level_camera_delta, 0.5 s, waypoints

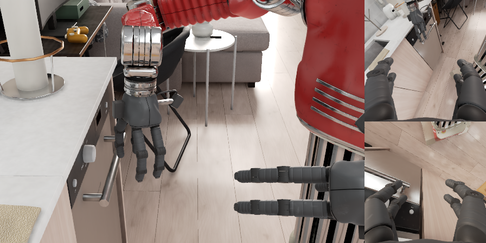R -92 488 715, -7 99 -10, 47 -5 -88, 88, tips 18 -55 147, 18 50 147, -18 50 147, -18 -50 147. L 134 353 435, -57 54 62, 82 41 40, 126, tips 18 74 147, 18 -74 147, -18 -74 147, -18 74 147. Camera 1329, 0 49 87, 100 1 0

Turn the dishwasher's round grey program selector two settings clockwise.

R485563485480529527470t500516500i500485500m500485500r500515500 L500500500500500500500
